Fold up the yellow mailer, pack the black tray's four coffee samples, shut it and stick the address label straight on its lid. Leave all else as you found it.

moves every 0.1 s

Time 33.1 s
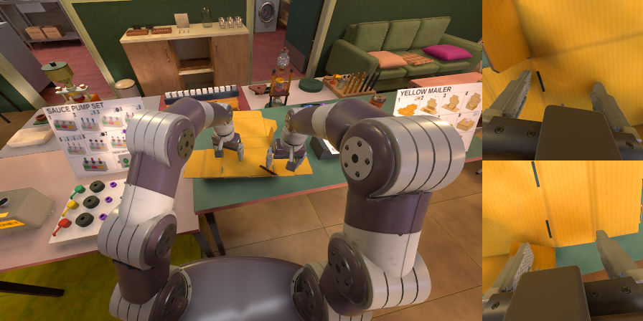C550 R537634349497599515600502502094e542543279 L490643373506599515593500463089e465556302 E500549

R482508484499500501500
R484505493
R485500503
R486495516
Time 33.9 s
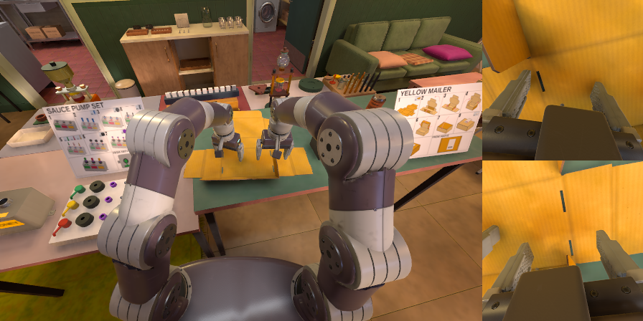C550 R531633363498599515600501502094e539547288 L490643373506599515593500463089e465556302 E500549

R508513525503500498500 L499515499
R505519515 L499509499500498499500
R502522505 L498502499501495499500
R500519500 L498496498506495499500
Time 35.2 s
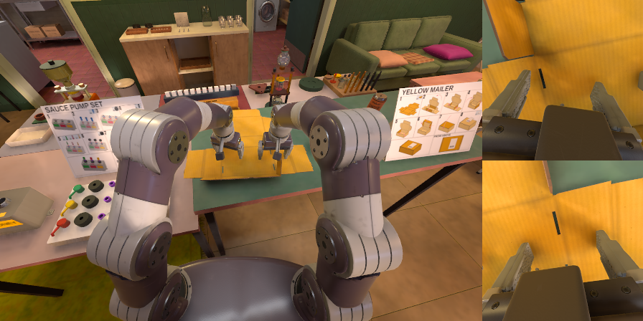C550 R533640368500598518600500502094e539550295 L490638372506597525595503468089e464551295 E500549

Re504520507 Le505520506
Re504520508 Le505520507
Re504519509 Le506519508
Re503515510 L499502499e506516509
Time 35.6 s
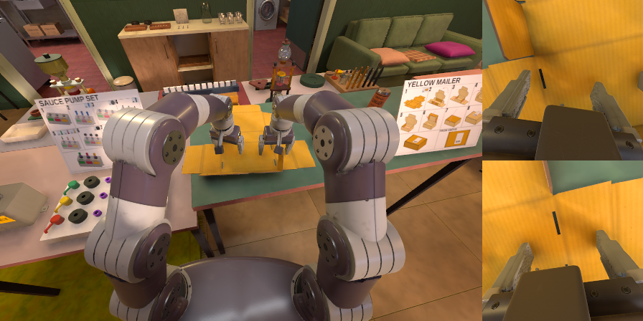C550 R533633368500598517600500502094e539549292 L490632372506597525595503468089e463550293 E500549

hold
hold
R498511499 L487489490500498498460
R498514500 L474479481499495496460
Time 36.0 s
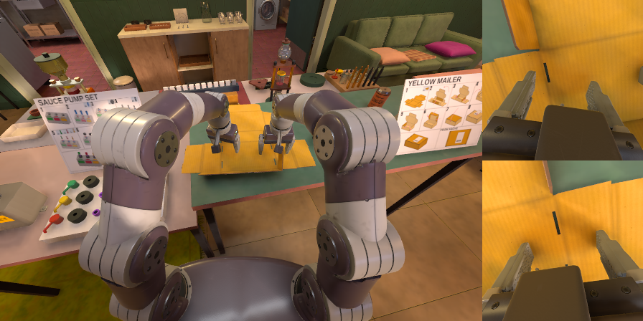C550 R533633368500598518600500502094e539550292 L486628370507596525595501470060e462549291 E500549

R498515500 L466484473499492493460
L462497468498489490460
L461502465497487489460
L461502464497487489483
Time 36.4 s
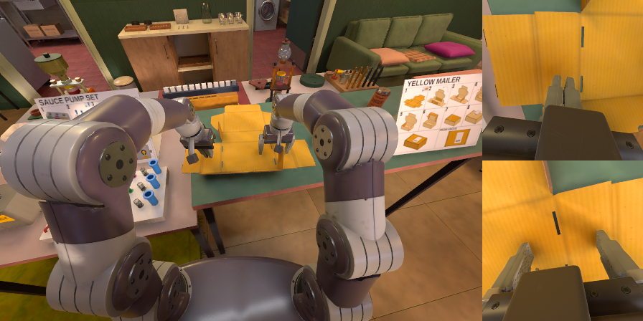C550 R533633369500598517600500502094e539550294 L471625356517595525598486487000e453543278 E500549

L464503462497488490500
L470504459497490492500
Re503510514 L481505455498494495500e499493473
Re503511513 L494506454e502492473
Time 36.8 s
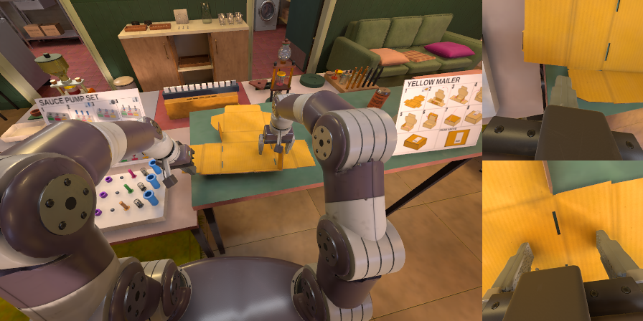C550 R533634369500599517600500502094e540551294 L461626338524594526597475499000e450540262 E500549

L513508464
L527510480
L529511497
L523511510501501500500
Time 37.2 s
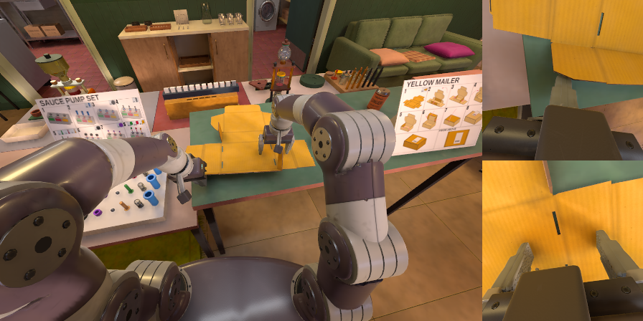C549 R533634369500598517600500502094e539551294 L471630332523594526597477499000e450539255 E500549

L508507522502501500500
L496502530502500499500
L496496535
L503495535
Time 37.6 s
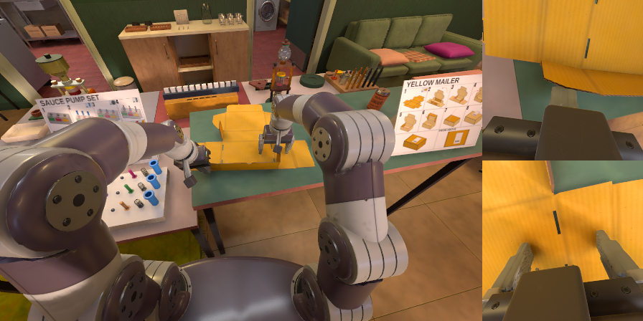C549 R533634370500598518600500500094e539551294 L472628344524593528597476498000e451540265 E500549

L514495530497500500500
L524494525495500499500
L531495513493500499500
L534498501492500499500
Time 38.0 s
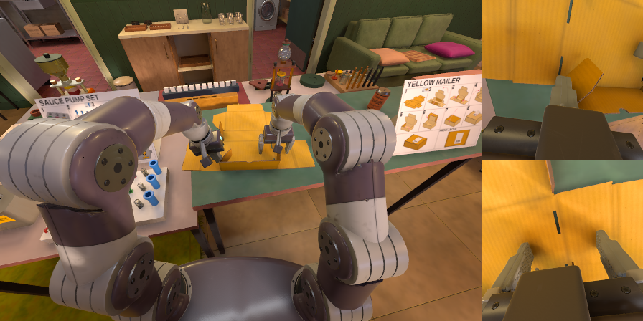C550 R533634369500598518600500500094e540551293 L484625352523595519597476500000e454541276 E500549

L531502492495500499500
L525507486497500499500
L519508486
L515506489
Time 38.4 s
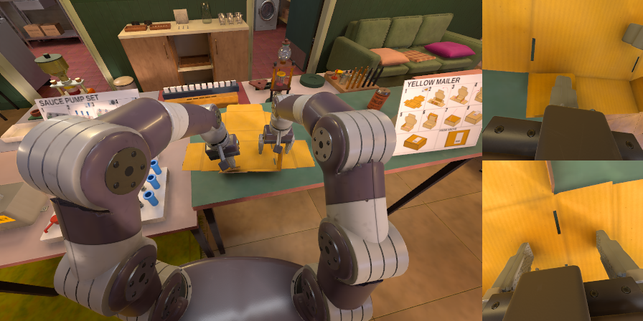C550 R533634369500598518600500501094e539551293 L495628347523596515597476502000e458542277 E500549

L508498497
L501489504
L492480508501500501500
L484474508502499504500
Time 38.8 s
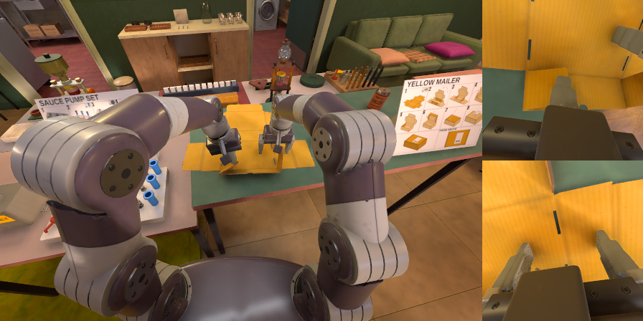C550 R533634369500598518600500501094e539551293 L494621349522596516597477502000e458541276 E500549

L483478501504498508500
L485486493507497513500
L484490489508497515500
L482493491507497513500
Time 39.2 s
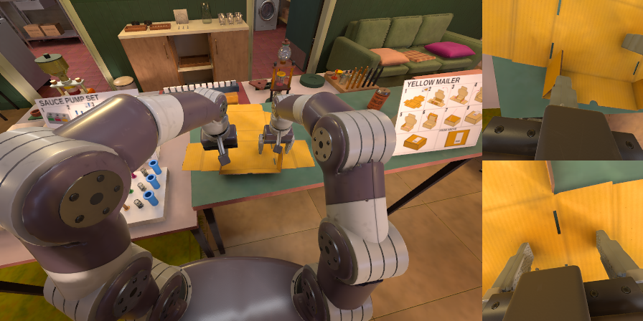C550 R533634369500598518600500501094e539551293 L488614347503596527600495504000e456539268 E500549

L481500499504498507500
L482507508
L487509515
L494507518
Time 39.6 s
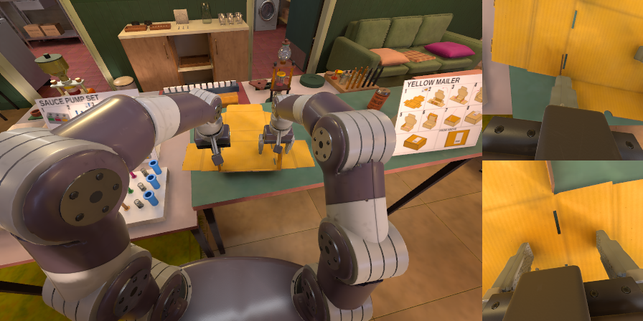C550 R533634369500598518600500501094e539551293 L482615351500595530600499505000e455539268 E500549

L497509520
L497512521
L497515519
R498513497 L497517517
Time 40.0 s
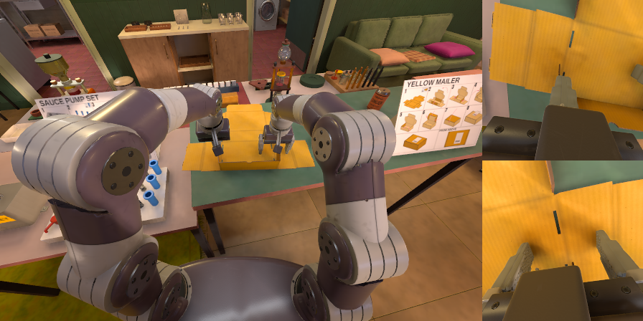C550 R533634369500598518600500501094e539551293 L481617360499595530600499505000e457541276 E500549

R499506500499497500500 L498518513
R500499503501496500500 L498516509
R500496506512497500500 L498511504
R499494506522499501500
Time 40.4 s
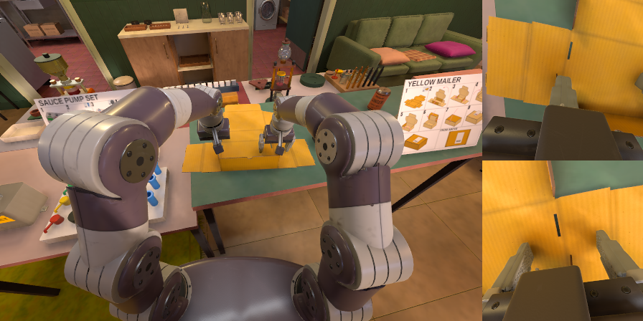C550 R533632371499596529600500505094e540550290 L481620364499596529600499505000e458543280 E500549

R498494505527500501500
R497495504526500501500 L499507498
R496500501516500501500
R496505499
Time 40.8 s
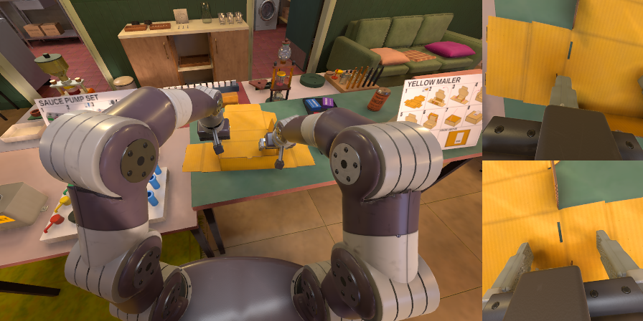C550 R533631373497583556600500505094e541547280 L481620364499595530600499505000e458543281 E500549

R496507499
R496507498
hold
hold
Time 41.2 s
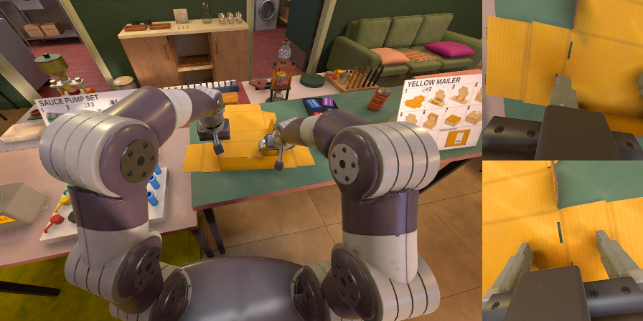C550 R533632373497583556600500505094e541547280 L481620364499595530600499505000e458543281 E500549

R496510499 L498498507501500500500
R495515501 L498489518503500500500
R495516500 L498486534507501500500
L497488546509501501500
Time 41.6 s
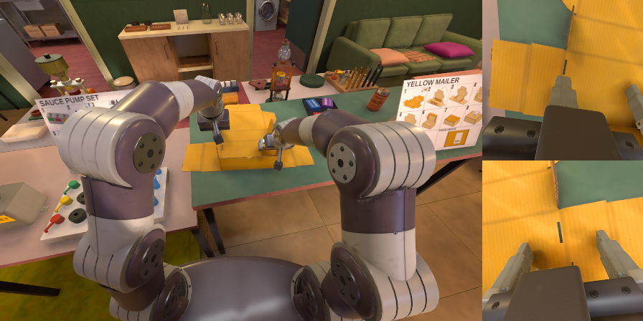C550 R533632374497582557600500505094e540547282 L481615375499593536600499504000e459544285 E500549

L496492551507500500500
L496495551506500500500
L496500550506501500500
L496506548506501499500
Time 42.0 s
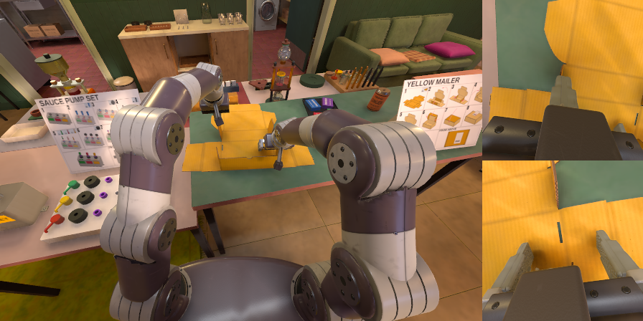C550 R533632374497582557600500505094e540547281 L480613398499590544600499504000e461553301 E500549

L497519540503500499500
L498531528500500500500
L498529511498500500500
L499519497498500500500
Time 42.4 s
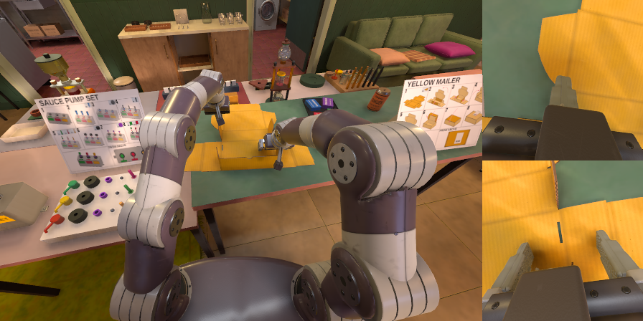C550 R533632374497582556600500505094e541547281 L479624407499591542600499504000e463564313 E500549

R496516499 L500504486498500500500
L500491479
L500485474498501499500
L500485469497501498500
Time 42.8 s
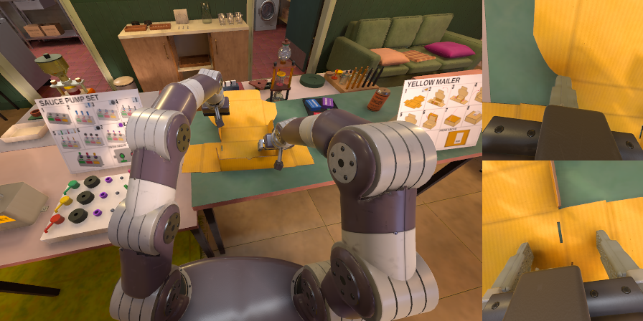C550 R532632374496583556600500507094e541547281 L480619399500591541600498504000e462558307 E500549

L500488466496500498500
L501495463495500498500
L501502463494500499500
L500508464493500500500
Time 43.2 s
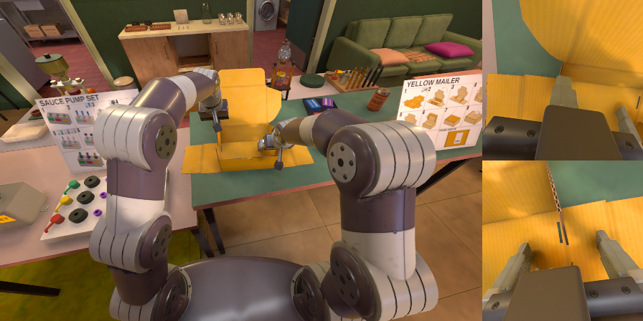C549 R532632374496582556600500508094e541547282 L480615384502593537600497504000e460549296 E500549

L500512469492500500500
L500514475493500500500
R499512499e501509517 L500514482494500501500e507502509
R499508498 L500513488495500501500
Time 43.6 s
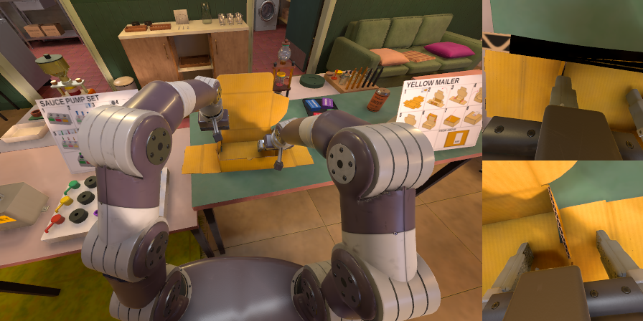C550 R532633374496583556600500508094e541548281 L480620375501596529600498504000e460547291 E500549

L499509494496500501500
L499506497498500500500
R499508498499502500500
hold
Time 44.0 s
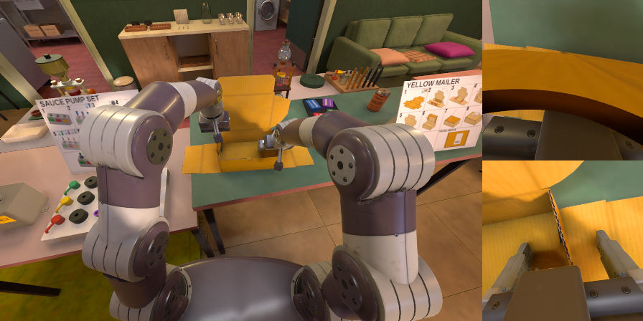C550 R532633373496583556600500507094e541548281 L481621374500596527600499504000e460547290 E500549

hold
R498504501499501500460 L498501502500500499500
R497500504499500500460 L498497505501500499500
R496500503500500500460 L498497504
R497500500500500500460
